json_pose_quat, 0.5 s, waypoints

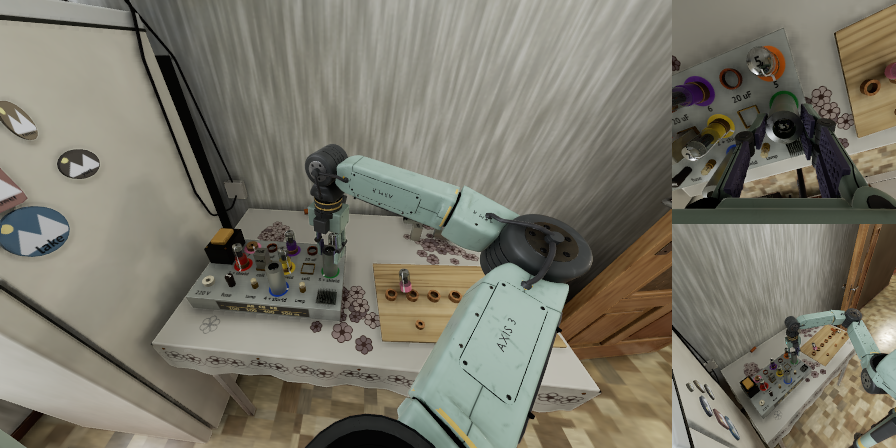R 637 193 137, 1 0 -100, -9 -100 0, 41. Base. Head 20 38. Camera 235 29 567, 74 27 -61, 34 -94 0
{"arm": {"position": [0.637, 0.193, 0.137], "rotation": [0.001, 0.999, -0.046, 0.005], "gripper": 0.041}, "base": [0.000, 0.000, 0.000], "head": [0.350, 0.663]}

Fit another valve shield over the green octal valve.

{"arm": {"position": [0.637, 0.193, 0.132], "rotation": [-0.001, 0.999, -0.042, -0.002], "gripper": 0.051}}
